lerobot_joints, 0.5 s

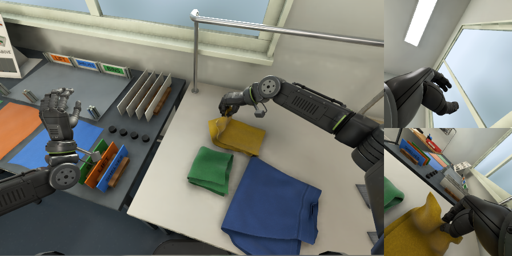R joints 63 42 -75 80 102 -46 -46, 581 -128 883, 6 14 -99, 37 91 16, 2, tips 13 29 105, 18 43 106, 8 44 107, -11 40 103, -23 40 92. L joints 11 75 -51 119 89 76 -41, 479 322 1061, 100 -1 3, 3 0 -100, 32, tips 13 -17 104, 18 -62 106, 4 -62 106, -10 -62 102, -23 -64 92. Torso joints 731. Base. Head 0 53. Camera 128 1 1393, 60 0 -80, 0 -100 0
{"right_j1.pos": 63.5, "right_j2.pos": 42.1, "right_j3.pos": -75.2, "right_j4.pos": 79.9, "right_j5.pos": 102.5, "right_j6.pos": -45.9, "right_j7.pos": -45.9, "right_grip.pos": 2, "right_thumb_x.pos": 12.5, "right_thumb_y.pos": 29.1, "right_thumb_z.pos": 104.6, "right_index_x.pos": 17.9, "right_index_y.pos": 43.3, "right_index_z.pos": 105.8, "right_middle_x.pos": 7.5, "right_middle_y.pos": 43.8, "right_middle_z.pos": 106.6, "right_ring_x.pos": -11.1, "right_ring_y.pos": 39.9, "right_ring_z.pos": 102.6, "right_little_x.pos": -23.3, "right_little_y.pos": 39.7, "right_little_z.pos": 92.0, "left_j1.pos": 10.6, "left_j2.pos": 75.3, "left_j3.pos": -50.7, "left_j4.pos": 119.4, "left_j5.pos": 89.5, "left_j6.pos": 76.3, "left_j7.pos": -41.2, "left_grip.pos": 40, "left_thumb_x.pos": 12.7, "left_thumb_y.pos": -17.1, "left_thumb_z.pos": 104.4, "left_index_x.pos": 17.7, "left_index_y.pos": -61.6, "left_index_z.pos": 105.5, "left_middle_x.pos": 3.7, "left_middle_y.pos": -61.8, "left_middle_z.pos": 105.6, "left_ring_x.pos": -10.4, "left_ring_y.pos": -61.8, "left_ring_z.pos": 102.2, "left_little_x.pos": -23.3, "left_little_y.pos": -63.9, "left_little_z.pos": 91.8, "t1.pos": 730.6, "forward.pos": 0.0, "left.pos": 0.0, "turn_left.pos": 0.0, "pan.pos": -0.1, "tilt.pos": 52.8}

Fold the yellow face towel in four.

{"right_j1.pos": 56.7, "right_j2.pos": 48.3, "right_j3.pos": -69.0, "right_j4.pos": 82.6, "right_j5.pos": 113.4, "right_j6.pos": -42.7, "right_j7.pos": -57.9, "right_grip.pos": 0, "right_thumb_x.pos": 16.9, "right_thumb_y.pos": 62.7, "right_thumb_z.pos": 87.2, "right_index_x.pos": 15.6, "right_index_y.pos": 23.6, "right_index_z.pos": 96.6, "right_middle_x.pos": 3.9, "right_middle_y.pos": 32.0, "right_middle_z.pos": 99.9, "right_ring_x.pos": -10.6, "right_ring_y.pos": 38.8, "right_ring_z.pos": 102.2, "right_little_x.pos": -23.3, "right_little_y.pos": 39.6, "right_little_z.pos": 92.0, "left_j1.pos": 10.7, "left_j2.pos": 75.3, "left_j3.pos": -50.6, "left_j4.pos": 119.4, "left_j5.pos": 89.6, "left_j6.pos": 76.3, "left_j7.pos": -41.3, "left_grip.pos": 39, "left_thumb_x.pos": 12.6, "left_thumb_y.pos": -17.2, "left_thumb_z.pos": 104.4, "left_index_x.pos": 16.9, "left_index_y.pos": -60.9, "left_index_z.pos": 105.5, "left_middle_x.pos": 3.5, "left_middle_y.pos": -62.2, "left_middle_z.pos": 105.4, "left_ring_x.pos": -10.0, "left_ring_y.pos": -61.9, "left_ring_z.pos": 102.1, "left_little_x.pos": -22.8, "left_little_y.pos": -64.2, "left_little_z.pos": 92.1, "t1.pos": 730.2, "forward.pos": 0.0, "left.pos": 0.1, "turn_left.pos": 0.0, "pan.pos": 0.0, "tilt.pos": 52.8}
